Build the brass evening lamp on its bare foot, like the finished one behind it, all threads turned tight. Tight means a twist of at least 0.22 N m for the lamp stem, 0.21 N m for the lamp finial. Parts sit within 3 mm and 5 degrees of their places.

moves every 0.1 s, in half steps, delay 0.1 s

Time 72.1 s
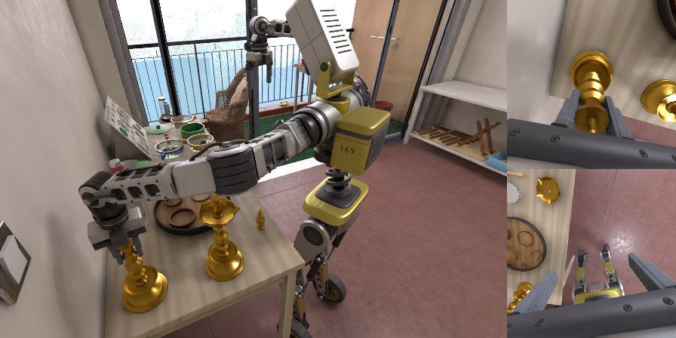C533 R504568527500600500565500576110e572526550 L420631359500600500588500548036e491560353

L502506502500534500500
L502506502500534500500
L500500500500492500500
hold
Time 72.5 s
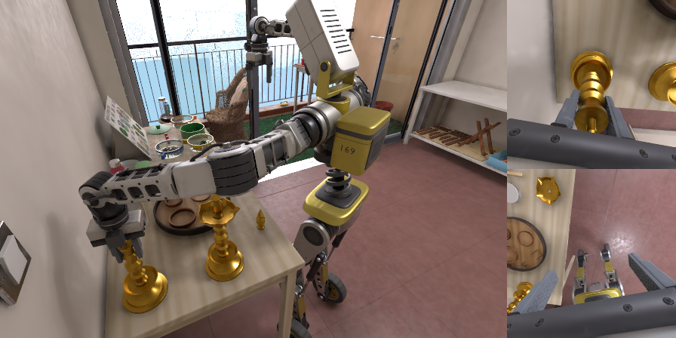C533 R504568527500600500565500576110e572526550 L420631359500600500596500527037e491561353

hold
hold
hold
L500502500500514500500
L500502500500530500500
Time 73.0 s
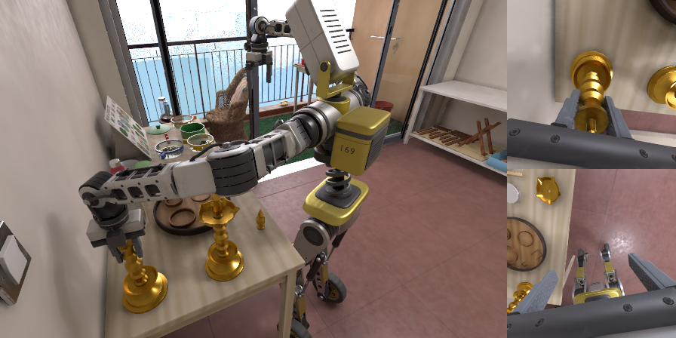C533 R504568527500600500565500576110e572526550 L420631359500600500594500534036e491561353

L500504500500542500500
L500504500500542500500
L500504500500528500500
hold
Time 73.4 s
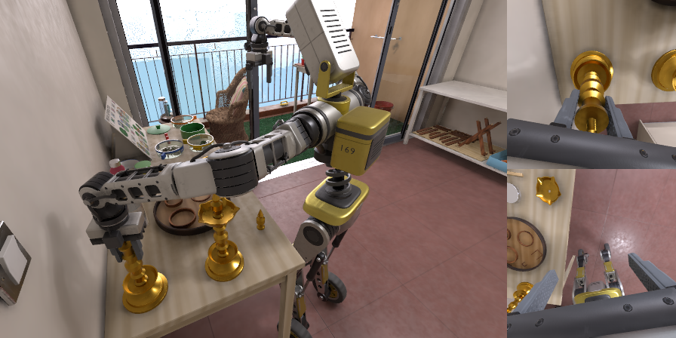C533 R504568527500600500565500576110e572526550 L420631359499600500599501510038e491561353

hold
L500504502500504498540
L500504502500504498540
L500504502500504500540
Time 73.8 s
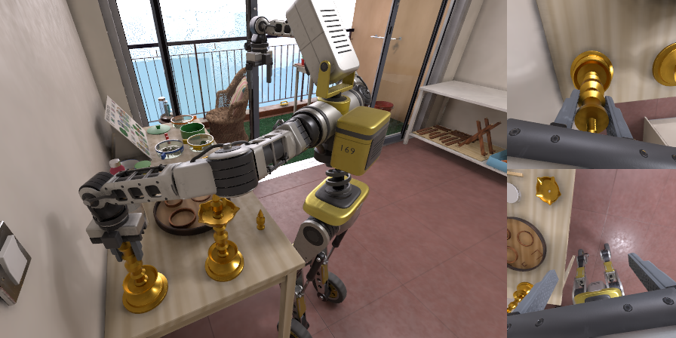C533 R504568527500600500565500576110e572526550 L420631359500600500600500508054e491561353

L500500500500502500540
hold
hold
L500498500
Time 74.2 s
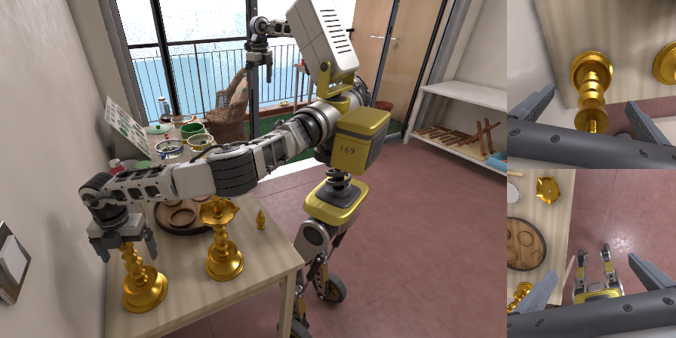C533 R504568527500600500565500576110e572526550 L420631359500600500600500507110e491561353

L500480500
L502460502500498500500
L507440514500488500500
L515426528500476500500
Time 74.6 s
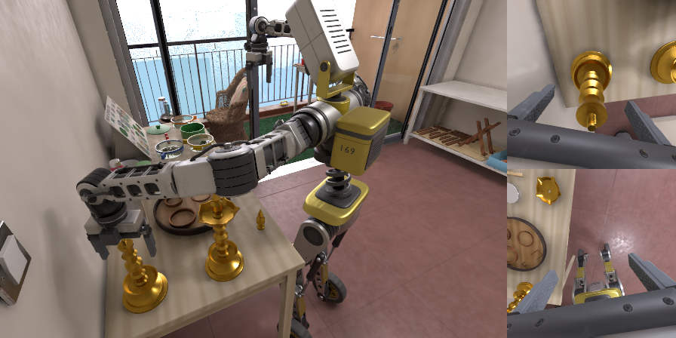C533 R504568527500600500565500576110e572526550 L420625360500600500600500508110e492560352

L523422546500470500500
L530426561500468500500
L536436573500468500500
L539446576500470498500
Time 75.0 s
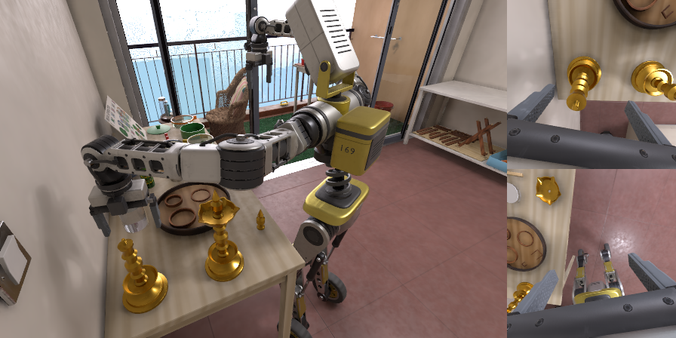C533 R504568527500600500565500576110e572526550 L425611369500600500596500527110e495556352

L536464571500470498500
L530482561500470498500
L521498545500474498500
L515508528502480500500
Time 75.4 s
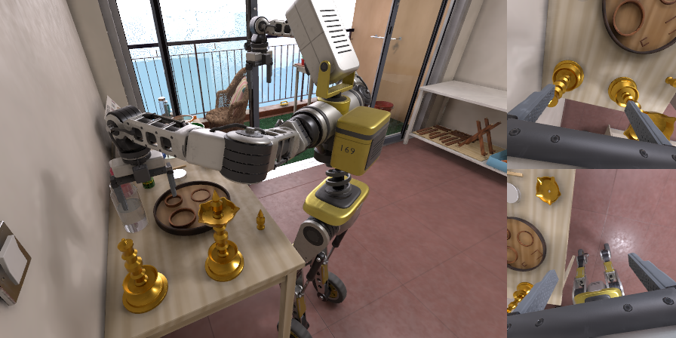C533 R504568527500600500565500576110e571526550 L433603385500600500587500550110e497553352

L507508514502490500500
hold
hold
hold
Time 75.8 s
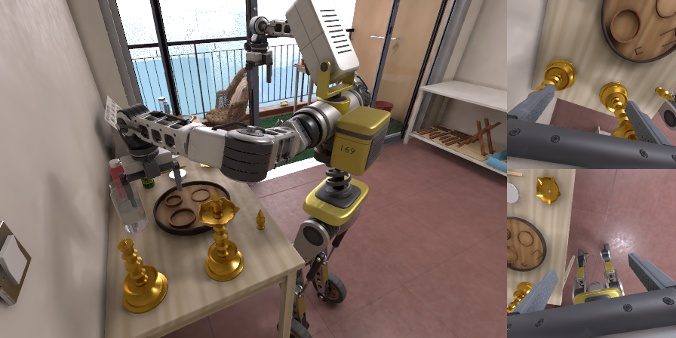C533 R504568527500600500565500576110e572526550 L434604387500600500583500556110e498552352

hold
hold
L498500500
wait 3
B500500497
